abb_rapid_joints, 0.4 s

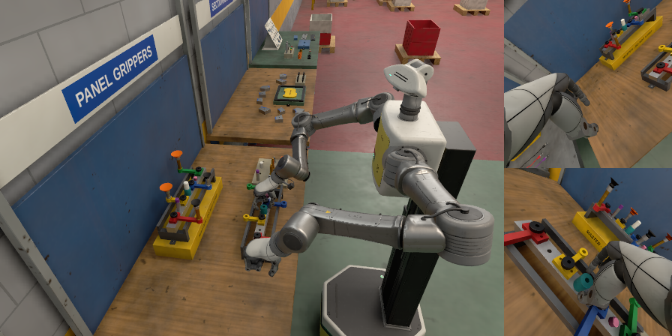R joints 62 29 -83 111 25 -77 85, 581 56 115, 2 0 -100, 95 31 2, 26, tips 14 22 134, 16 81 136, 7 47 76, -11 43 68. L joints 92 117 -101 121 95 -40 11, 503 552 333, 0 0 -100, -98 20 0, 26, tips 14 -21 134, 16 -80 136, 7 -47 80, -11 -44 71. Torso joints 844. Base. Camera 379 1150 1134, 18 -79 -58, -98 -18 -5
T_ROB_R: MoveAbsJ [62.5,29.1,-83.1,111.5,24.8,-77.1,84.5], vmax, fine, tool0;
T_ROB_R: g_MoveTo 26.3;
T_ROB_R: Set_thumb [13.8,21.5,133.9];
T_ROB_R: Set_index [16.3,81.5,135.5];
T_ROB_R: Set_middle [7.2,46.5,76.2];
T_ROB_R: Set_ring [-10.7,43.3,68.1];
T_ROB_L: MoveAbsJ [92.2,117.1,-100.6,121.1,94.8,-40.4,10.8], vmax, fine, tool0;
T_ROB_L: g_MoveTo 26.2;
T_ROB_L: Set_thumb [13.8,-21.2,133.9];
T_ROB_L: Set_index [16.4,-80.4,135.6];
T_ROB_L: Set_middle [6.8,-46.8,79.8];
T_ROB_L: Set_ring [-10.9,-43.7,71.4];
Set_torso [843.9];
Set_base [0.0,0.0,0.0];

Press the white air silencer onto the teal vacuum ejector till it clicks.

T_ROB_R: MoveAbsJ [64.1,36.4,-81.4,117.1,28.3,-76.1,82.8], vmax, fine, tool0;
T_ROB_R: g_MoveTo 18.6;
T_ROB_R: Set_thumb [14.6,27.7,133.3];
T_ROB_R: Set_index [16.3,75.3,135.6];
T_ROB_R: Set_middle [6.2,47.5,80.7];
T_ROB_R: Set_ring [-10.7,43.3,71.1];
T_ROB_L: MoveAbsJ [92.2,117.1,-100.6,121.2,94.7,-40.4,11.0], vmax, fine, tool0;
T_ROB_L: g_MoveTo 26.3;
T_ROB_L: Set_thumb [13.6,-20.8,134.4];
T_ROB_L: Set_index [15.8,-80.1,135.6];
T_ROB_L: Set_middle [6.8,-46.6,79.8];
T_ROB_L: Set_ring [-10.9,-43.9,71.0];
Set_base [0.0,-0.1,0.0];
